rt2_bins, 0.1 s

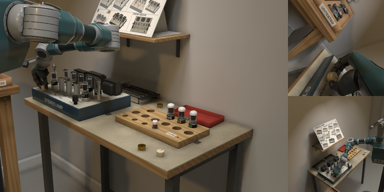R 494 196 880, 27 -10 -96, 33 94 0, 17, tips 15 30 124, 24 62 126, 7 62 125, -10 42 56, -20 38 54. Base. Camera -825 -877 1361, 87 38 -31, 40 -92 1

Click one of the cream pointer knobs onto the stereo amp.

0 128 128 127 128 128 128 248 128 128 128 128 128 128 128 128 128 128 128 128 128 128 128 128 128 128
